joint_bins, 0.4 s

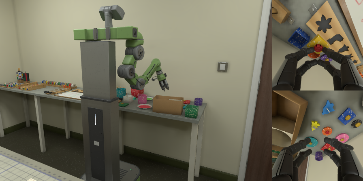R joints 12 -36 74 87 112 138 73, 437 -335 175, 21 -31 -93, 82 58 0, 35, tips 18 -26 146, 18 25 147, -18 25 147, -18 -25 147. L joints 32 33 19 55 139 108 69, 600 558 108, 20 26 -95, -73 68 3, 20, tips 18 19 146, 18 -16 145, -18 -6 142, -18 6 142. Torso joints 743. Base. Camera -1198 -854 544, 87 44 -22, 45 -89 0

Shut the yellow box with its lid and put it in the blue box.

129 127 128 129 129 128 128 71 128 128 128 128 128 128 128 128 128 128 128 128 128 127 129 130 127 129 127 9 128 128 128 128 128 128 128 128 128 128 128 128 128 145 136 128
